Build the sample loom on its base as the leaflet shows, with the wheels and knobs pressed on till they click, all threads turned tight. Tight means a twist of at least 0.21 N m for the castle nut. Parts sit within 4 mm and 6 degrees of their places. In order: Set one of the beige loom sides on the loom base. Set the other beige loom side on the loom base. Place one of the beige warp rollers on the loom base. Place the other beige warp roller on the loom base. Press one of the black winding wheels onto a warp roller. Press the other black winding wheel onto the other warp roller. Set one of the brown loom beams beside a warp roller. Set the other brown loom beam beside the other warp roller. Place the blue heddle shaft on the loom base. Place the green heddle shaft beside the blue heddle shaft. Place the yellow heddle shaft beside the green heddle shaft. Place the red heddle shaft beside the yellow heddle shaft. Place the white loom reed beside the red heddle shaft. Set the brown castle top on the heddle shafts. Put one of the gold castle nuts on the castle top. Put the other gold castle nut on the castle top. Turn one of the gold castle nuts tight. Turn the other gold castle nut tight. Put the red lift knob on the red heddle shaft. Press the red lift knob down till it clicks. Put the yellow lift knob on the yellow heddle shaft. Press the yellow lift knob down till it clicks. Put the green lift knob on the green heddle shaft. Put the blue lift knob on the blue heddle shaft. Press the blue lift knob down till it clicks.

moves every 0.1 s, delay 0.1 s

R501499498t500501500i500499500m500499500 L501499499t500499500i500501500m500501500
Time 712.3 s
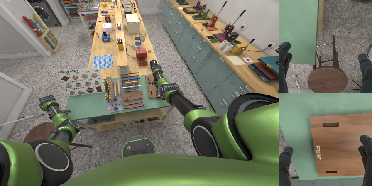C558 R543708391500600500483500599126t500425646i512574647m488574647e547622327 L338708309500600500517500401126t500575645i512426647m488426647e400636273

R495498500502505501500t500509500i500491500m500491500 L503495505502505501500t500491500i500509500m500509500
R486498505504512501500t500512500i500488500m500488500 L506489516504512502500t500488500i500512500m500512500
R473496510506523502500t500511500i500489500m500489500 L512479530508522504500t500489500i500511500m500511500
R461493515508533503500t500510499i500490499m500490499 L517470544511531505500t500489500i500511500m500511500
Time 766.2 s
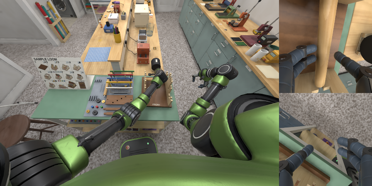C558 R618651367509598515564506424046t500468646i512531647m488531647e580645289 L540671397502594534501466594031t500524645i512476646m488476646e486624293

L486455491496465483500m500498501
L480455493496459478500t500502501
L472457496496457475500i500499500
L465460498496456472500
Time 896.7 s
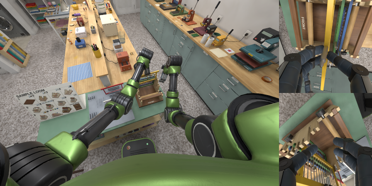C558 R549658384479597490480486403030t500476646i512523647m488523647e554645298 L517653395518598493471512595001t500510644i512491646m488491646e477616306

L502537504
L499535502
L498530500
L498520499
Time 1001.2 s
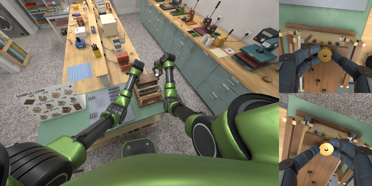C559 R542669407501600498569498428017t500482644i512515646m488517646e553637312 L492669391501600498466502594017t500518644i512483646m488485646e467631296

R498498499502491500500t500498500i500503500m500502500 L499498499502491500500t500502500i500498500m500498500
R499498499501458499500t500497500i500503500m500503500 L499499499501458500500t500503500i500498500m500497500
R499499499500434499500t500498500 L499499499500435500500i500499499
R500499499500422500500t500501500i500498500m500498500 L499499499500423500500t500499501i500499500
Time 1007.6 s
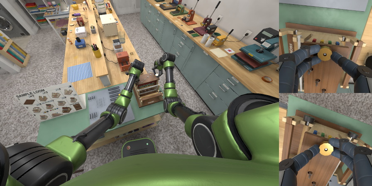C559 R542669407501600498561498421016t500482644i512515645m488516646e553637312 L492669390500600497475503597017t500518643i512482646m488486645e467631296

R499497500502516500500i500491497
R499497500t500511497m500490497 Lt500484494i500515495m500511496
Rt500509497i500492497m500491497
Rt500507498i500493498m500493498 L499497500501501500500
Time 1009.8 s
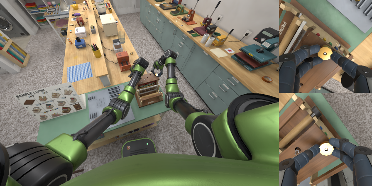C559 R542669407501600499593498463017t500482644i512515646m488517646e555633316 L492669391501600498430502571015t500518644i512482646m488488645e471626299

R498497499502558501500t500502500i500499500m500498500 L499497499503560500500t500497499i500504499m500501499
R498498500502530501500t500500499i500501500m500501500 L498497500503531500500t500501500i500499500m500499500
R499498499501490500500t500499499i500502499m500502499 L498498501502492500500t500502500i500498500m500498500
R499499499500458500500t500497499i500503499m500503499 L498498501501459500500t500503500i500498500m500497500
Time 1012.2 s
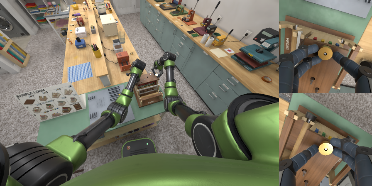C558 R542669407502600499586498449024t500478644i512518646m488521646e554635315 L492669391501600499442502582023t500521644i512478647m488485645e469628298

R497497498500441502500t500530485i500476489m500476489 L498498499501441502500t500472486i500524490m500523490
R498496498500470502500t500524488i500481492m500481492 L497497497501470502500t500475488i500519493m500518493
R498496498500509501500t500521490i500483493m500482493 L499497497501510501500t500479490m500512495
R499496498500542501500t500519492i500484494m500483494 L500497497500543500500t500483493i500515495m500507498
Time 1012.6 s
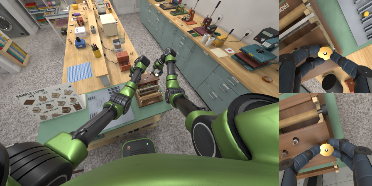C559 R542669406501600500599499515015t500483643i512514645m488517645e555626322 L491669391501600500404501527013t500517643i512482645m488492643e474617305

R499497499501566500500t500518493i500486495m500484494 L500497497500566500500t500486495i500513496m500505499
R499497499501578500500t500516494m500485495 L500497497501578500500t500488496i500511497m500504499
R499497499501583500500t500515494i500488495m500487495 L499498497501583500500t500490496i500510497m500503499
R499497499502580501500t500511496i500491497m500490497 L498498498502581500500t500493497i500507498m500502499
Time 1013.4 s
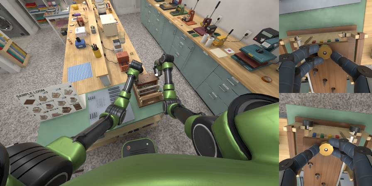C558 R542669408500600499549499413019t500481644i512515646m488518646e552639310 L492669391500600498490502599016t500518644i512480646m488490645e466633294

R499499499500434500500i500503500 L498499500501436500500t500504500i500497500m500496500
R498499499500422500500t500498501i500501501m500499500 L498499500501424500500t500499502i500499501m500493502
R498499498500418501500t500510497i500492497m500490497 L498498500501418501500t500494499i500506498m500503499
R497497498500420502500t500522491i500482493m500481493 L498497499501420501500t500482493i500517495m500515495
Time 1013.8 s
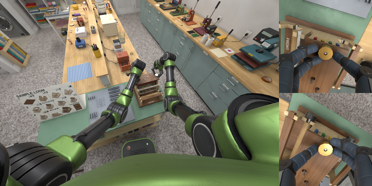C558 R542669407502600499586498449025t500478644i512518646m488520646e554635315 L492669391501600499442502582023t500522644i512477646m488486645e469628298

R497497498500441502500t500530485i500476489m500476490 L498497499501441502500t500473485i500524490m500524489
R498496498500469502500t500525488i500480492m500480492 L498497497501470502500t500477488i500517493m500518492
R499496498500509501500t500522490i500482493 L499497497501510501500t500481492i500516495m500511496
R499496499500542501500t500520491i500484494m500482493 L500496497500542500500t500484494i500514496m500507498
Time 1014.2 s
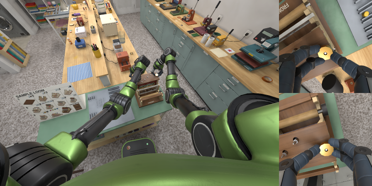C559 R542669406501600500599499515015t500483643i512514645m488516645e555626322 L491669391501600500404501527013t500517643i512482645m488493644e474617305

R499497499500566500500t500518492i500485494m500483493 L500497497500566500500t500486495i500513496m500506498
R499497499501578500500t500517493i500486494m500485494 L499497497501578500500t500488495i500511496m500505498
R498497499501583500500t500516494i500487495m500486495 L499497498501584500500t500491497i500509497m500503499
R499497499502580501500t500512496i500491497m500489497 L498497499502581500500t500494498i500506498m500501499
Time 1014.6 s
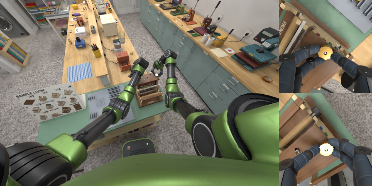C559 R542669407501600499593498463016t500482643i512514645m488516645e555633316 L492669391501600498429502571014t500518644i512482646m488492645e471626299

R499496499503558501500t500504499i500497499m500496499 L498497500503560500500t500498500i500502500m500501500
R499497500503530501500t500500499i500501500m500501500 L498497501504531500500t500501500i500499500m500499500
R499497499502490500500t500499500i500502500m500502500 L498497501503492500500t500502500i500499500m500499500
R499498499500458500500t500498499i500503499m500503499 L498498500502459500500t500504500i500498500m500498500
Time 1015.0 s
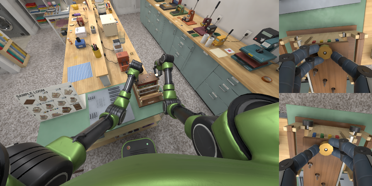C558 R542669407500600499551499414018t500481644i512514646m488517646e552639309 L492669391500600498487502599016t500518644i512480646m488490645e466633294

R499499499500434500500 L498498500501436500500t500504500i500498500m500497500
R498499499500422500500t500498501i500501501m500500501 L499499500501424500500t500499501i500499500m500493501
R498499498500417501500t500510498i500492499m500491498 L499498500501418500500t500495500i500505499m500499500
R497498498500420502500t500522492i500482494m500481494 L498498499501421501500t500484494i500515495m500514495
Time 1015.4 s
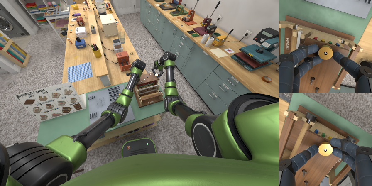C558 R542669408502600499586498449024t500478644i512517645m488520646e554635315 L492669391501600499442502581023t500522644i512478647m488486646e469628298

R497497497500441502500t500529485i500476489m500476489 L497497498501441502500t500475487i500522491m500523490
R498496497500470502500t500525488i500480491m500479491 L497497497501470502500t500477488i500518493m500519492
R499496498500509501500t500522490i500482492m500481492 L499497497500509501500t500482492i500516494m500510496
R499496499500542501500t500520492i500484494m500482494 L500497497500543500500t500485494i500513496m500506498
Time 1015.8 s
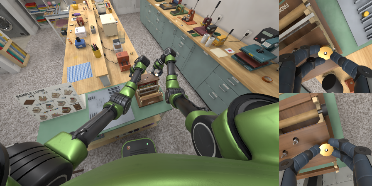C559 R542669406501600500599499515015t500483643i512514645m488517645e555626322 L491669391501600500404501527012t500517643i512482645m488493644e474617305

R499497499500566500500t500518492i500485494m500483494 L500497497500566500500t500488496i500511497m500504499
R499497499501578500500t500518493i500486495m500484494 L499497497501578500500t500489496i500510497m500503499
R498497499501582500500t500516494i500487495m500486495 L499497498502583500500t500491497i500509497m500502499
R499497499502580501500t500514495i500489496m500487496 L498497499502581500500t500493498i500507498m500501500
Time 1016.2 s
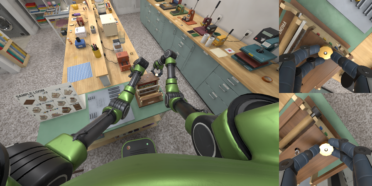C559 R542669407501600499593498463016t500482643i512514645m488516646e555633316 L492669391501600498429502571014t500518644i512482646m488493644e471626299

R499497500503559501500t500513495i500490496m500489496 L498497500503562500500t500494498i500506498m500500501
R499497500503535501500t500512496i500491497m500490496 Lt500495499m500499501
Rt500510496i500493497m500491496 Lt500496499i500506498
R499497500501506500500t500509497i500493498m500491497 Lt500498500i500505499
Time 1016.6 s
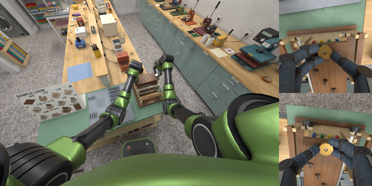C558 R542669408500600499548499412017t500481644i512514646m488517646e552639309 L492669391500600498491502600015t500518644i512480646m488491646e465633295

Rt500508497m500491497 Lt500499500i500504499m500499500
Rm500491497 Lt500501501i500504499m500498501
Rt500508498i500493497 Lt500502501i500504499
Rt500506498i500495498m500494498 Li500503499
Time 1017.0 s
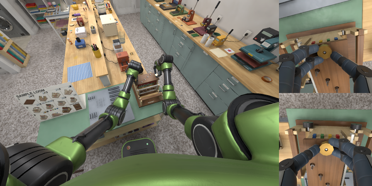C558 R542669408500600500543500410017t500481644i512515646m488518646e551639309 L492669391500600499496501600016t500518644i512479647m488490646e464633294

R498497500500499500500t500502499i500498499m500498499 Lt500499500i500501500m500500499
R498497500500494500500t500499500i500501500m500501500 L497499500501496500500t500500499i500499500
R499497499500474500500t500498500i500502500m500502500 L497499500501476500500t500501500i500498500m500498500
R499498498500451500500t500496500i500502500m500502500 L497499499501452500500t500503499i500497499m500497500
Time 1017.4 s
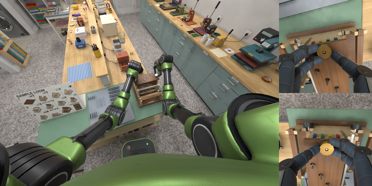C558 R542669408500600500544500410020t500481644i512516646m488519647e551639309 L492669391500600499495501600018t500519645i512478647m488489646e465633294

R499498498500432500500t500496500i500502500m500502500 L498499499501433500500t500505500i500496500m500496500
R499499498500421500500t500501501i500501500m500499500 L499499499501422500500t500499501i500505500m500494501
R499499498500416501500t500505499i500494498m500494498 L499498500501418500500t500493499i500507499m500501499
R498498498500419502500t500500501i500499500m500497500 L499497499501421501500t500481493i500516495m500515495
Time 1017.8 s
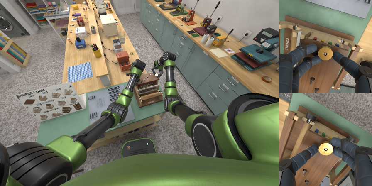C558 R542669408501600499579498439025t500478644i512518646m488521647e554635315 L492669391501600499451501587025t500522644i512475647m488486646e469628298

R497498498500440502500t500503499i500497499m500496499 L498497499501442502500t500473486i500521491m500524490
R497497497500469502500t500513495i500491497m500489497 L498497497501470502500t500479489i500516493m500517493
R498497497500509501500t500523490i500483493m500482493 L499496497500509501500t500483493i500513495m500510496
R498497497500542501500t500516493i500487495m500486494 L500496497500542500500t500487496i500510497m500506499
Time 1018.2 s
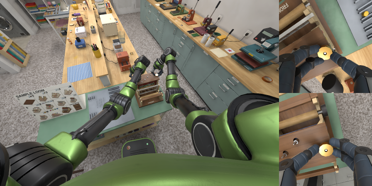C559 R542669407501600500599499515018t500481644i512515645m488518646e555626322 L491669391500600500404500527013t500517643i512482645m488491644e474617305

R499497497500566501500t500510496i500492497m500489496 L500497497500566500500t500490497i500509498m500504499
R499497497500578501500t500510496m500488496 L500497497501578500500t500491497i500507498m500503499
R498497497501583501500t500511496 L499497498501583500500t500494498i500505498m500502499
R498497499501580501500t500509497i500494498m500491497 L499497499502581500500t500496499i500503499m500501500
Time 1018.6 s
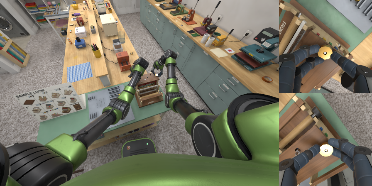C559 R542669407501600499593498464017t500482644i512513645m488518646e555633316 L492669390501600499429502571015t500518644i512481646m488491645e471626299

R498497499502559501500t500503499i500498499m500497499 L499497500503560500500t500498500i500501500m500501500
R498497500502531501500t500499500i500501500m500501500 L499497500503531500500t500501500i500499500m500499500
R498497500502491500500t500498500i500502500m500502500 L499498500502492500500t500503500i500499500m500498500
R498498499501458500500t500497500i500503500m500503500 L498498500501459500500t500504500i500499499m500496500
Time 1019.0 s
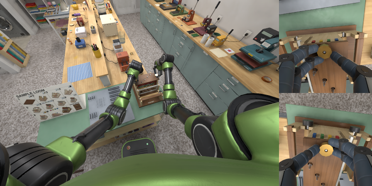C558 R542669407500600499549499413019t500481644i512514645m488519646e552639310 L492669391500600499490501599016t500518644i512478647m488490646e466633294

R499498499501435500500 L498499500501435500500t500505500i500497499m500495500
R499499498500423500500t500501501i500502501m500497500 L498499500501423500500t500499501i500504500m500493501
R499498499500418501500t500503500i500498500m500495499 L498498500501418501500t500496500i500504500m500499500
R498498498500420502500t500515495i500488496m500486496 L498498499501421501500t500484494i500514496m500514495
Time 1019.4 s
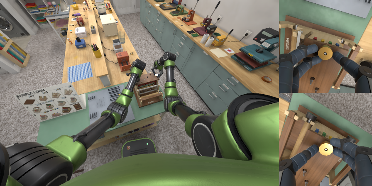C558 R542669407502600499586498449024t500478644i512517646m488521646e554635314 L492669391501600499442502581024t500522645i512477646m488485646e469628298

R497497498500441502500t500526487i500478491m500479491 L498497499501441502500t500474487i500520492m500524490
R497497498500470502500m500480491 L497497498501470502500t500476488i500517493m500520492
R498497498500509501500t500522490i500482493m500480492 L498497497501509501500t500481492i500515495m500514495
R499496498500542500500t500520492i500484494m500482493 L499496497501542500500t500486495i500511497m500507498
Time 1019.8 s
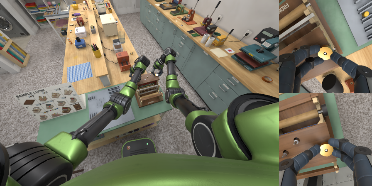C559 R542669407501600500599499515016t500483643i512514645m488518646e555626322 L492669391501600500404501527013t500517643i512482645m488491644e474617305

R499497498500566500500t500519492i500485494 L500497497500566500500t500488496i500509497m500505499
R499497498501578501500t500518493i500486495m500484494 L499497498501578501500t500491497i500507498m500503499
R498497498501583501500t500516494i500488496m500485495 L499497498501583501500t500494498i500505498m500502499
R499497499502580501500t500512496i500491497m500489497 L499497499502581501500t500496499i500503499m500501500
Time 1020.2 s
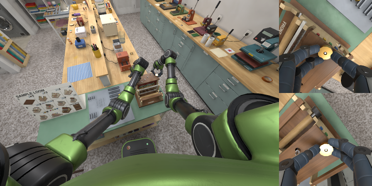C559 R542669407501600499593498463016t500482644i512514645m488517646e555633316 L492669391501600498430502571015t500518644i512482646m488491645e471626299

R498497500502559501500t500504499i500497499m500496499 L499497500503560500500t500499500i500501500m500501500
R498497500503530501500t500500499i500501500m500501500 L499497501503531500500t500501500i500500499m500499500
R498498500502491500500t500498500i500502500m500502500 L498498501502491499500t500502500i500499500m500498500
R499498499501458500500t500497499i500503499m500503499 L498499501501459500500t500504500i500499499m500497500
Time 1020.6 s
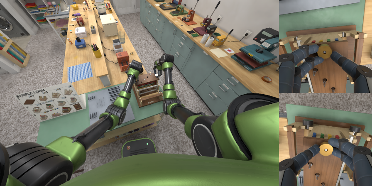C558 R542669407500600499551499414018t500481644i512514646m488518646e552639309 L492669391500600499487501599016t500518644i512479647m488490646e466633294

R499499499500435499500t500498500 L498499500501435500500t500505500i500498500m500495500
R499499499500423500500t500497502i500502501m500501501 L498499499501423500500t500499501i500499500m500494501
R499498499500418501500t500509498i500492498m500491498 L498498499501418501500t500495499i500504499m500500499
R498497498500420502500t500521492i500483494m500481494 L498497499501420501500t500484495i500513497m500513496
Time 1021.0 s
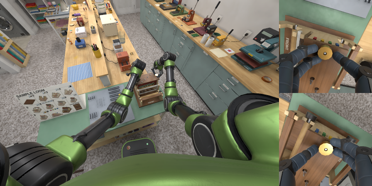C558 R542669407502600499586498449025t500478644i512518645m488521646e554635314 L492669391501600499442502582024t500522644i512477646m488485646e469628298

R498497498500441502500t500530484i500476489m500475489 L498497499501441502500t500476489i500521493m500523491
R497497498500469502500t500525487i500480491m500479491 L497497498501470502500t500476488
R498496498500509501500t500522490i500481492m500480492 L498497497501510501500t500480491i500515495m500515495
R499496498501542500500t500520491i500482493m500481493 L499497497500543500500t500485494i500512496m500507497
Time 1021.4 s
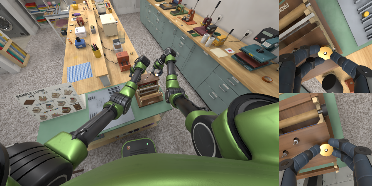C559 R542669407501600500599499515016t500483643i512514645m488518645e555626323 L492669391501600500404501527013t500517644i512482645m488492644e474617305

R499497498501566500500t500519492i500483494 L500497497500566500500t500489496i500509497m500504499
R499497498501578501500t500519492i500485494m500482493 L499497497501578500500t500492498i500506499m500501500
R498497499501583501500t500518493i500486494m500484494 L499497498501583501500t500495499i500504499m500500501
R498497499502580501500t500513495i500490496m500488496 L498497499502581500500t500497499i500503499
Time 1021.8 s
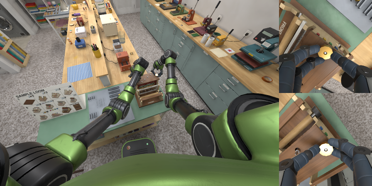C559 R542669407502600499593498464016t500482643i512513645m488517646e555633316 L492669391501600498430502571014t500518644i512482646m488492645e471626299

R498497500502559501500t500505499i500496499m500496499 L499497500503560500500t500498499i500501499
R498497500502530501500t500499500i500501500m500501500 L498498501503531500500t500500499i500500499m500500499
R499497500502491500500t500498500i500502500m500502500 L498498501503491500500t500502500i500500499m500498499
R499498499501458500500t500497500i500503500m500502500 L498499501501459500500t500504500i500499499m500497499
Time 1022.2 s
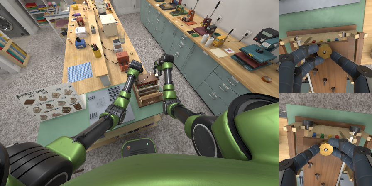C558 R542669408500600499549499413019t500481644i512514646m488519646e552639310 L492669391500600499490501599016t500518644i512479646m488491646e466633295

R499499499500435500500m500502499 L498498500501435500500t500505500i500498500m500495500
R499499498500423500500t500501502i500502501m500498501 L498498499501424500500t500500502i500498501m500493502
R499498498500418501500t500503500i500497499m500496499 L498498499501418501500t500495500i500503500m500499500
R498497498500420502500t500515495i500487496m500486496 L498498499501420501500t500484495i500513497m500513496
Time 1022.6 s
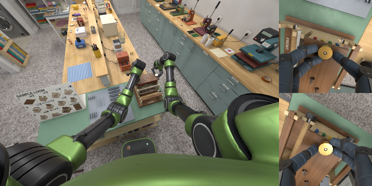C558 R542669407501600499586498449024t500478645i512517646m488521646e554635315 L492669391501600499442502582024t500522644i512477646m488486646e469628298

R498497498500441502500t500527486i500476490m500477490 L498497499501441502500t500476488i500520493m500521491
R498497498500469502500t500524488i500480492m500480492 L498497498501470502500t500480490i500514495m500517493
R498497498501509501500t500520492i500484494m500483494 L499497497501510501500t500484494i500511497m500510497
R498497499501542500500t500517493i500486494m500484494 L500497497500543500500t500488496i500509497m500505499
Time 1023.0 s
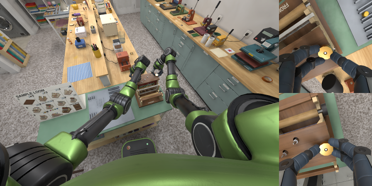C559 R542669406501600500599499515016t500482643i512514645m488517646e555626322 L491669391500600500404500527013t500517643i512482645m488493644e474617305

R498497499501566500500t500515494i500487495m500485495 L500497497500566500500t500490497i500508498m500503500
R498497499501578501500t500514495i500488496m500486496 L499497497500578500500t500493498i500505499m500501500
R499497499501583501500t500513495i500489496m500487496 L499498498501583500500t500495499i500503500m500499501
R499497500502580501500t500512496i500490497m500488496 L499498498502581500500t500497499i500502499m500497501
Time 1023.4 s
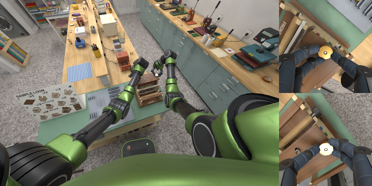C559 R542669407502600499593498463017t500482644i512514646m488517646e555633316 L492669391501600498429502571014t500518644i512481646m488493645e471626299

R499497500502559501500t500511496i500491497m500490496 L498498500503561500500t500499500i500501500m500497501
R498497500502535501500t500509497i500493498m500491497 L498498500504537500500i500501500m500497501
Rt500508497m500492497 L498498501t500501500i500501500m500497501
R499497501501506500500t500507498i500494498 Li500501499
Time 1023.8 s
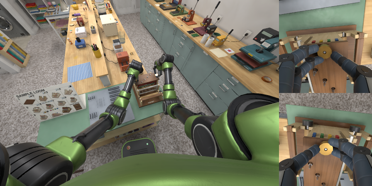C558 R542669407500600499548499412018t500481644i512514646m488517646e552639309 L492669391500600499491501600016t500518645i512479647m488490646e465633295

Rt500506498i500494498m500493498 Li500501499m500499500
Lt500500501i500505500m500492501
Rt500505499i500494498 Lt500500501i500506500m500491500
Rt500503499i500496498m500494498 Lt500505501i500502500m500485501
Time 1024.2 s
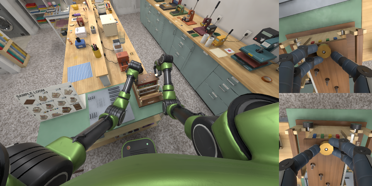C558 R542669408500600500543500410018t500481644i512515646m488519647e551639309 L492669391500600500496500600019t500519645i512477647m488489646e464633294

Rt500501499i500498499m500498499 Lt500506500i500500499m500484500
R498498500500494500500t500499500i500501500m500501500 L498500500500496500500m500490500
R498498499500475500500t500498500i500501500m500502500 L498500499500479500500i500500499m500498500
R498499498500452500500t500496501i500502500m500502500 L498499499500459499500i500500499m500503500
